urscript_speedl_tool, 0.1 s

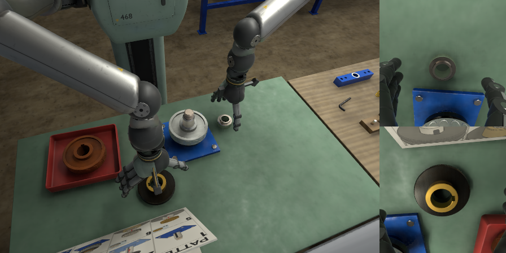R -80 648 300, -1 100 1, -94 0 -34, 126, tips 0 -94 133, 23 92 135, 0 94 134, -23 100 130. L 159 648 562, -1 100 0, 35 0 -94, 124, tips 0 72 145, 23 -70 147, 0 -70 147, -23 -76 146. Base. Camera 716, 3 80 61, 100 -4 0

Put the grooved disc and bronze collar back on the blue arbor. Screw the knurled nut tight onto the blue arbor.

speedl(in_tool([0.001, -0.005, 0.034, 0.00, 0.00, 0.00]), a=5) # right
rq_move(0) # right
set_thumb([0.000, 0.030, 0.025]) # right
set_index([0.000, -0.028, 0.022]) # right
set_middle([0.000, 0.000, 0.000]) # right
set_ring([0.000, -0.032, 0.023]) # right
speedl(in_tool([0.000, 0.002, 0.029, -0.02, 0.03, 0.00]), a=5) # left
rq_move(10) # left
set_thumb([0.000, -0.024, 0.000]) # left
set_index([0.000, 0.024, 0.000]) # left
set_middle([0.000, 0.031, 0.001]) # left
set_ring([0.000, 0.019, 0.000]) # left
set_base([0.000, 0.000, 0.00])
